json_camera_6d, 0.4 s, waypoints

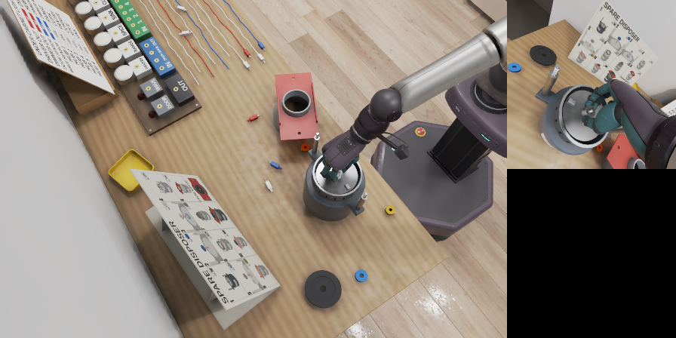R 224 10 1116, 4 41 91, -84 50 -18, 17, tips 15 30 124, 24 61 125, 6 62 125, -10 40 63, -21 39 57. Base. Camera 1207, -5 -41 -91
{"arm": {"position": [0.224, 0.010, 1.116], "rotation": [0.534, 0.761, -0.367, -0.844, 0.504, -0.184], "gripper": 0.017, "thumb": [0.015, 0.030, 0.124], "index": [0.024, 0.061, 0.125], "middle": [0.006, 0.062, 0.125], "ring": [-0.010, 0.040, 0.063], "little": [-0.021, 0.039, 0.057]}, "base": [0.000, 0.000, 0.000]}

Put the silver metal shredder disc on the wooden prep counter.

{"arm": {"position": [0.223, -0.006, 1.082], "rotation": [0.531, 0.764, -0.368, -0.846, 0.501, -0.181], "gripper": 0.002, "thumb": [0.017, 0.055, 0.115], "index": [0.021, 0.049, 0.121], "middle": [0.006, 0.048, 0.119], "ring": [-0.010, 0.040, 0.059], "little": [-0.021, 0.040, 0.054]}, "base": [0.000, 0.000, 0.000]}
